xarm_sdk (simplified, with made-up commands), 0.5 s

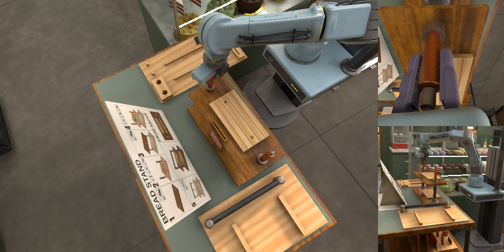R 573 28 244, 0 0 -100, -97 -24 0, 20. Base. Camera 798 332 853, -11 -30 -95, -87 48 -5
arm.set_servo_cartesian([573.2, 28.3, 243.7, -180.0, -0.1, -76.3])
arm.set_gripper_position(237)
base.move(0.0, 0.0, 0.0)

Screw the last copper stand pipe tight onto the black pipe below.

arm.set_servo_cartesian([574.6, 37.4, 243.5, -180.0, -0.1, -132.1])
arm.set_gripper_position(3)
